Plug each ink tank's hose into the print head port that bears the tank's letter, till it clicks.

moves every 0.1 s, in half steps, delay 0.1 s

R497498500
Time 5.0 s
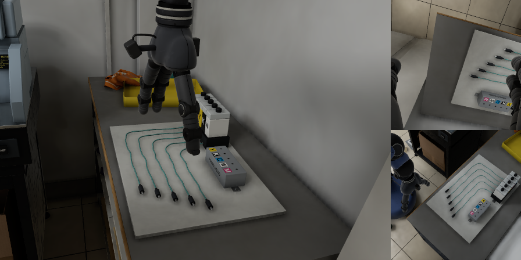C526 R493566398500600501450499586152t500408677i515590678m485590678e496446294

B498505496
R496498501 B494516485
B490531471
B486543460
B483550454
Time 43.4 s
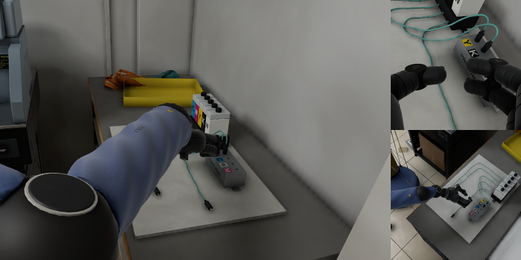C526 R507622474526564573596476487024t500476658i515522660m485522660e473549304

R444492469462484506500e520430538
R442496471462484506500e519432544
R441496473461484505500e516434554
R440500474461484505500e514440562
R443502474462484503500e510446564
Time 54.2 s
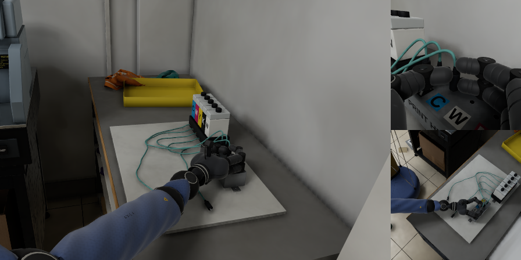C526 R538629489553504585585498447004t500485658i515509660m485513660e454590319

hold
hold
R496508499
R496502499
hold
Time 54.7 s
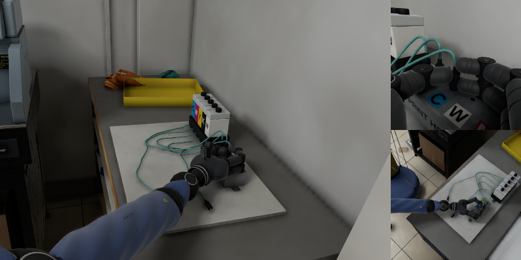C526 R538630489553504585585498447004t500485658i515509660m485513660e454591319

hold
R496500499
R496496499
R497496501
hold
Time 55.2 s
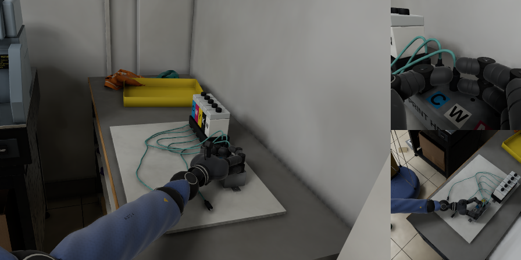C526 R538630489553505585585498447004t500485658i515509660m485513660e454591319

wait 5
Rt500510494i500492495m500492495
Rt500502498i500501498m500499498
Rt500494501i500510500m500506500
Rt500492501i500513500m500508500
Rt500492501i500512500m500508500
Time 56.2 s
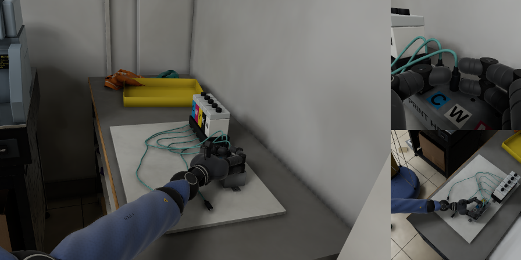C526 R538629489553504585585498447011t500482658i515514660m485516660e454591318

R497498501t500496500i500506500m500505500
R497498501m500502500
hold
R497494498496498499500t500501500
R493492493491494499500
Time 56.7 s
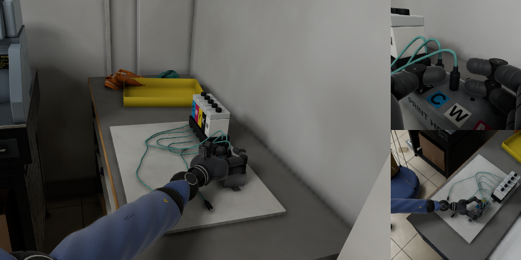C526 R537630488553505585585498447024t500476659i515522660m485522660e454591318

R490488486483492500500
R487486479474488502500
R486480471469486503500
R483480464466484504500e543416457
R481480463464482503500e543408461
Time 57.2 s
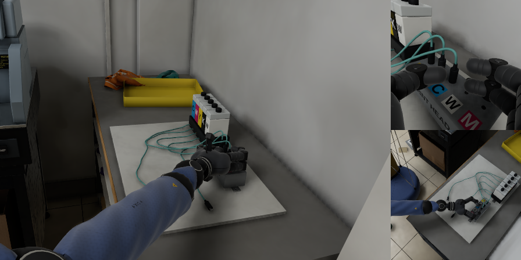C526 R535627483545522587589490456023t500477659i515522660m485522660e460580310

R484480460463482502500e539410471
R484482460462482503500e534412477
R484482460463482504500e532412488
R485484458463482504500e530414498
R484486460463482504500e527414506
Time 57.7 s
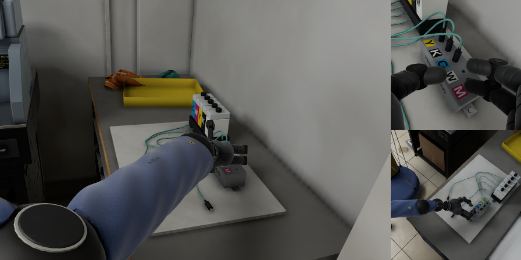C526 R530623471530552580595480477023t500477659i515522660m485522660e471554300

R484488460462484503500
R486488459462484503500
R486490459461484505500
R486492459461484505500
R486496459462484503500
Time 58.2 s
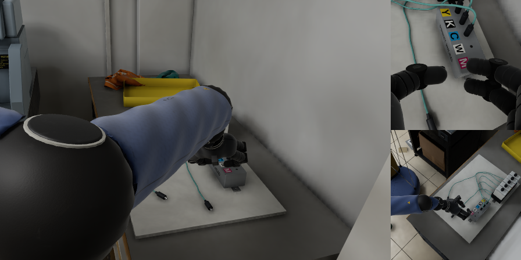C526 R526622461520573565597478495023t500477659i515522660m485522660e475538303

R485498461463482504500e515432553
R487500462463482504500
R488504463462484503500
R488512463462484503500
R488516468462484503500
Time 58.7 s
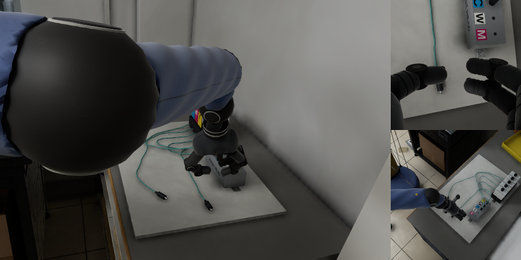C526 R523625449509592539597483519023t500477659i515522660m485522660e479520316

R488522471462484503500
R490526479462484503500
R493528488463484502500e493478618
R495524497463484502500
R497516501466488501500
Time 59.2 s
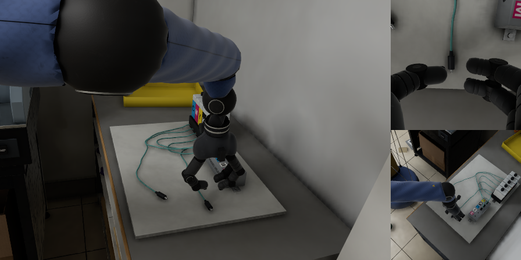C526 R521632443503600509593494537023t500477659i515522660m485522660e478513341

R495512504473490501500e478490608
R498504503483492501500e484486578
R499498502491496499500
hold
hold
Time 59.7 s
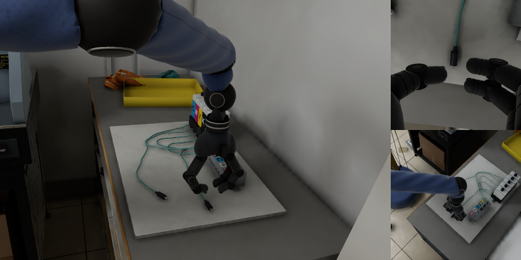C526 R521634443502600495591500542023t500477659i515522660m485522660e475510354

R496500502
R490512508500496500500
R487526513500492500500
R487542513498490499500
R490550508498488499500
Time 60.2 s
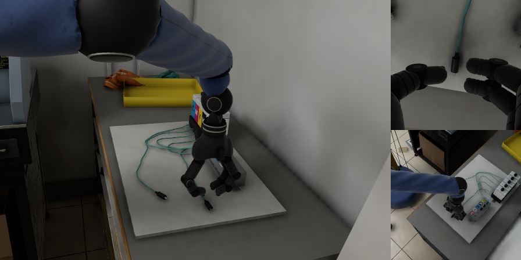C526 R519639444502600495589501545023t500477659i515522660m485522660e474512356

R493544503
R496530499
R498518499
R497514501
R497508501
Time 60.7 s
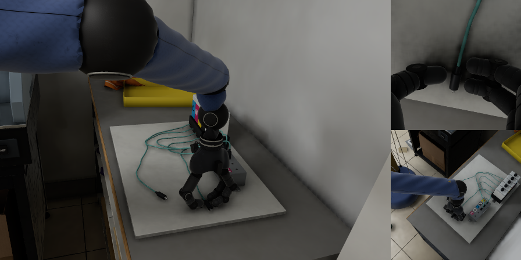C526 R519648445502600495587500549023t500477659i515522659m485522660e473518359

hold
Rt500503500i500498502m500496500
Rt500504500i500497501m500495500
Rm500495500
Rt500503500i500497501m500495500
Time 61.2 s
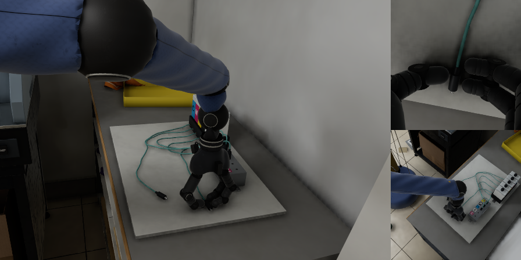C526 R519649445503600495587500549017t500480658i515519658m485519660e473519359

Rt500503500i500497501m500495500
Ri500497502m500495500
Rt500503501i500497502m500495500
Rt500498501i500497502m500501500
Ri500497502m500501500
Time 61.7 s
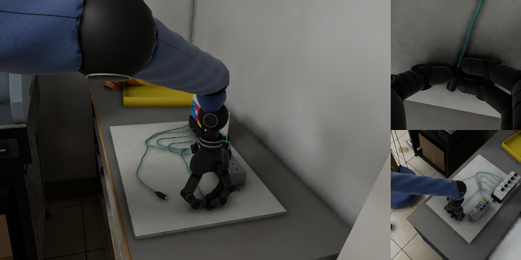C526 R519648445503600495587500549009t500483658i515515659m485513660e473519359

Ri500496501
Ri500496501
Ri500496501
Ri500496501
Ri500496501
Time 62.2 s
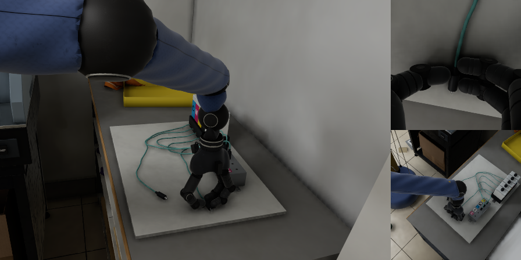C526 R519648445503600495587500549009t500481658i515511659m485514660e473519359

Rt500502500i500501501m500498500
Rt500505499i500499500m500496499
Rt500507497i500498498m500495497
Rt500507497i500496499m500495497
Rm500495497
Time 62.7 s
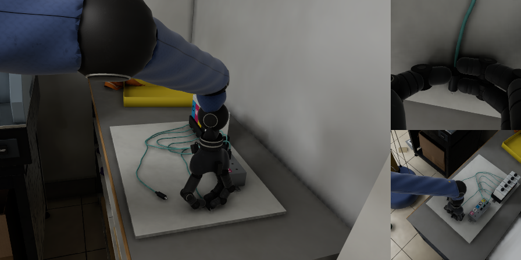C526 R519649445503600495587500549006t500483658i515510658m485513660e473519359

hold
hold
R496498499504502501500
R496490499512504501500
R498478496520510499500e519496436
R498466499527514499500
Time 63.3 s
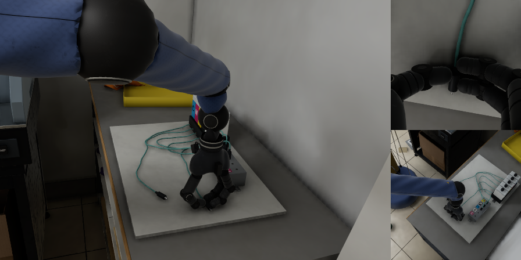C526 R519648445502600499588498548006t500484658i515510660m485513660e474519354

R499456502532516500500
R500452507534516499500
R504452512536516500500
R506454516536516500500
R510456521536518500500e501526416
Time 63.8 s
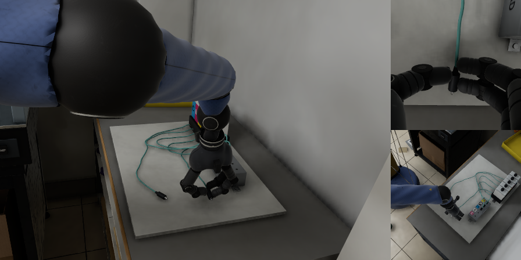C526 R520638446505597526593486533006t500484658i515510660m485513660e479519328

R510456524537518498500
R511460527537516498500
R513464528537516498500
R515468532537516498500
R515472534537518498500e487554451
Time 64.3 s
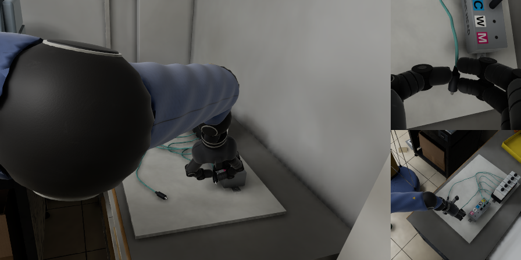C526 R524626454513582555597478510006t500484658i515510660m485513660e477529306

R516476537537518498500e486556459
R516478540537516498500
R518484541537516498500
R520486542538518497500
R520492542538518497500
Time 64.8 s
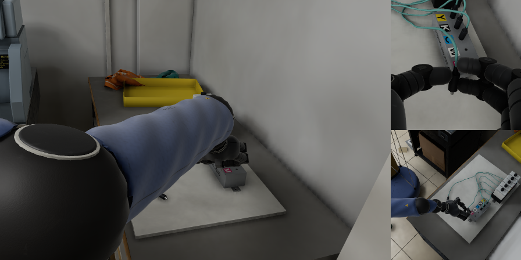C526 R530621464524562575597477488006t500484658i515510660m485513660e473544299

R520498542538518497500e477580502
R519504544538518497500
R518508546537518496500
R518514541536518497500
R515516539537518498500
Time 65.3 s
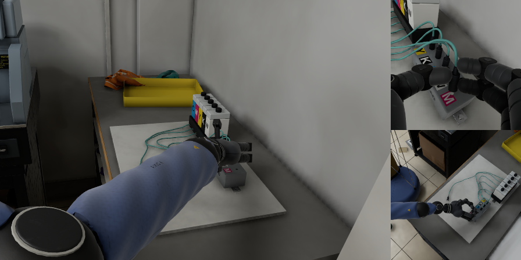C526 R536621474536538585593482468006t500484658i515510660m485513660e469560301

R512518529538518497500e458596537
R508518524537518496500e457590539
R504514515531516497500e461578536
R499510512524512497500
R499504504514508497500
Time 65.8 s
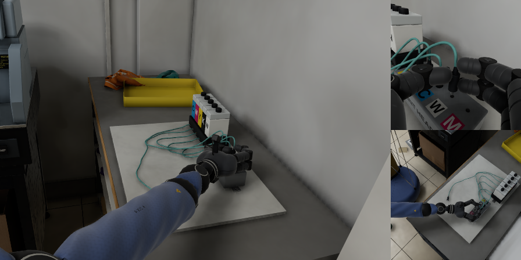C526 R540625481550510586587495451006t500484658i515510660m485513660e458584310

hold
Rt500505498m500495498
Rt500504498i500497498m500496498
R498496503501502498500
R499498502502502494500
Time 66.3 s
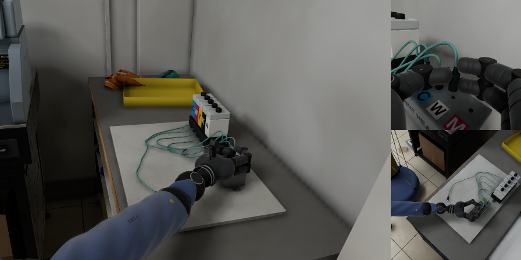C526 R540626482552506585586496448006t500484658i515510660m485513660e457586311

R498502499501502491500i500496498
R498506499500502493500
R497504501
R496504502
R497506501
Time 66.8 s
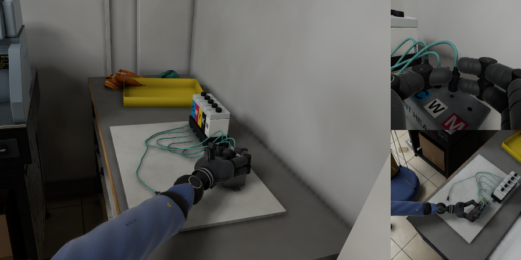C526 R540627482553503585584492447006t500484658i515510660m485513660e456588312

R497506501
R497506501
R496506502t500505498m500495498
R497496501i500495498
Rt500506498m500494498
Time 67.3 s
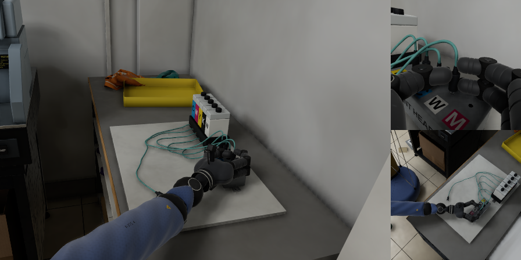C526 R540628482553503585584492447006t500484658i515510660m485513660e455589313

R499496502
Rm500494497
hold
hold
R497500501t500507496i500493496m500493496
R496502499t500511495i500491495m500490495
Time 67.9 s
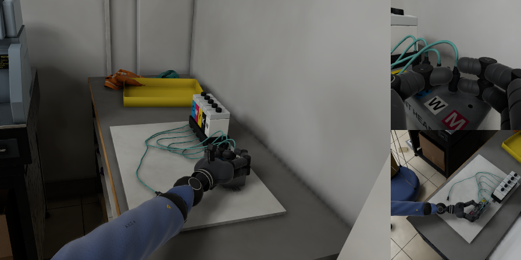C526 R540628482553503585584492447005t500484658i515510661m485513661e455589313

R494506498t500512493i500490494m500489494
R496510499i500490494
R496514499m500488494
R496518499t500511494
R497520501
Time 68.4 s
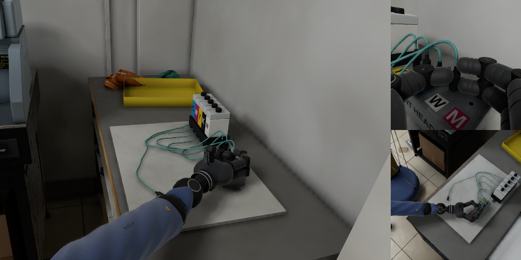C526 R540628481553503585584492447004t500485658i515510660m485513661e455590313

R497522501
hold
hold
R497508501
R497500501
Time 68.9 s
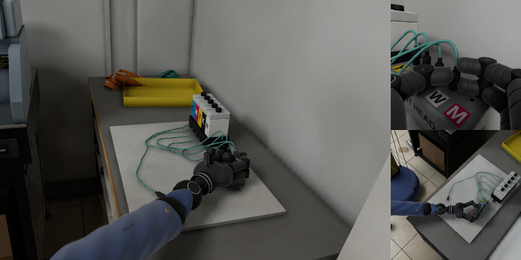C526 R540630481553503585584492447004t500485658i515510660m485513661e454591313

hold
R497500501
hold
hold
hold
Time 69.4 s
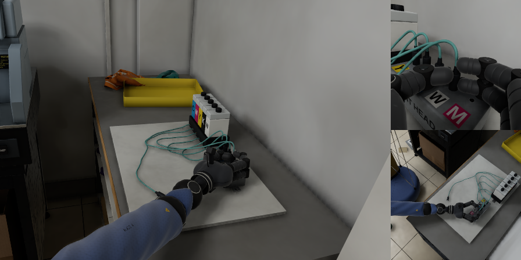C526 R540630481553503585584492447004t500485658i515510660m485513661e454591313

R497496501
R497494501
hold
R497494501t500508496i500492496m500491495
R497492501
hold
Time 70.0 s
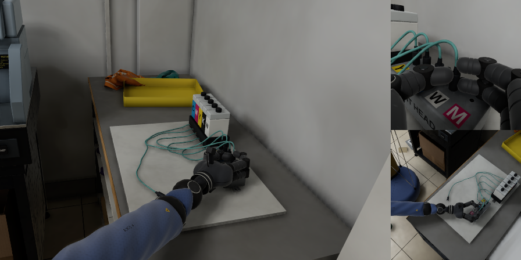C526 R540630481553503585584492447004t500485658i515510660m485513661e454591312

R497496501t500510494i500491495m500490494
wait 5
Rt500509495i500492496m500491495
Rt500503497i500499497m500497496
Rt500495500i500507499m500505498
Rt500492501i500511500m500509499
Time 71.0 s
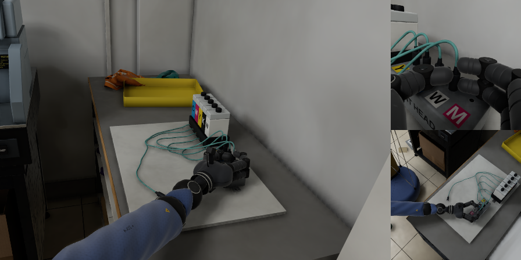C526 R540630481553503585584492447006t500484658i515511660m485513660e454591312

Rt500492502i500511501m500509500
Rt500495501i500507501m500505501
Ri500502500
Rt500500499
R496496499497498501500
R493494496493494500500
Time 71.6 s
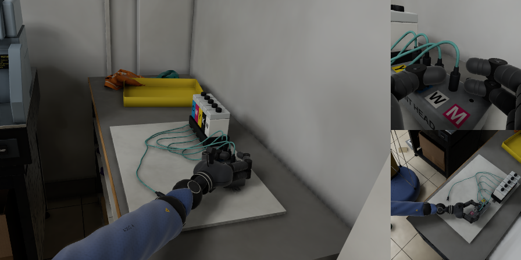C526 R540630481553503585585492447023t500476658i515522660m485522660e454590312

R492488487485490497500
R485486480477486494500
R476482474473480494500
R471480471469478496500
R465480469467476495500e541410457
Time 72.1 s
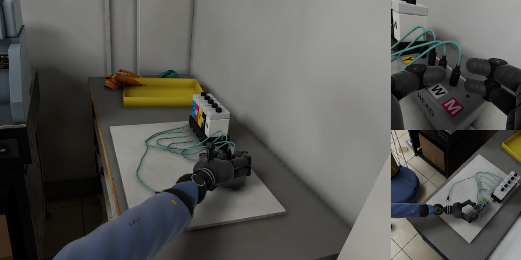C526 R536627476544516589589481460023t500477658i515522660m485522660e461577301

R460482470466476494500
R460482470465476495500
R459484472465476495500
R459484475465474495500
R458488477465474495500e529410503
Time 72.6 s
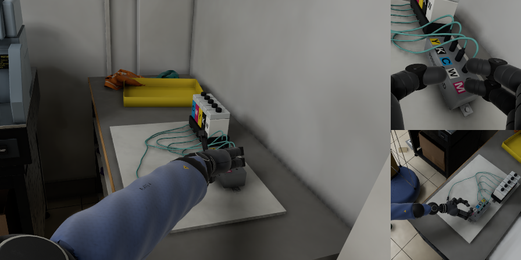C526 R526624469528541587593467486023t500477658i515522660m485522660e469555294

R455486477465476495500
R455488477463476494500
R454490479463476494500
R453490480465476495500
R453494480465476495500e520422545
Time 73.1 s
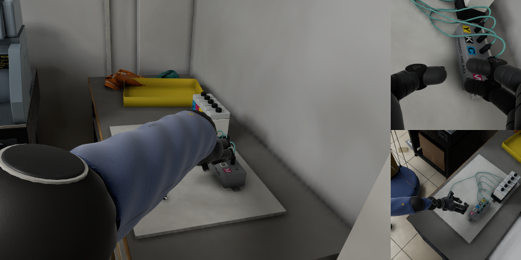C526 R514622462514565575591462516023t500477658i515522660m485522660e475535297

R455496482465476495500
R453496483463478494500
R452500482463478494500
R453502483463476494500
R452504485463476497500
